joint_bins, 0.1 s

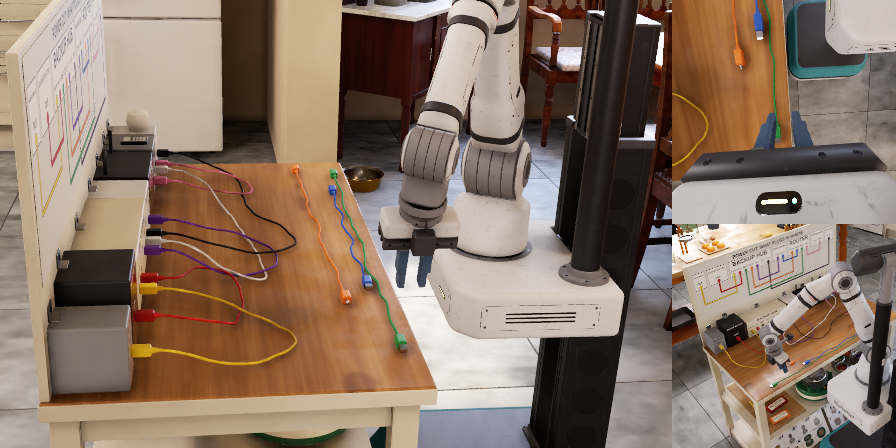R joints -62 18 114 -9 61 155, 280 350 853, 1 -26 -97, -100 -4 0, 22. Torso joints 347. Base. Camera 555 1654 1471, -11 -92 -37, -99 11 3

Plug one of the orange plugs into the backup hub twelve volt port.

128 127 131 125 125 118 51 128 128 128 128
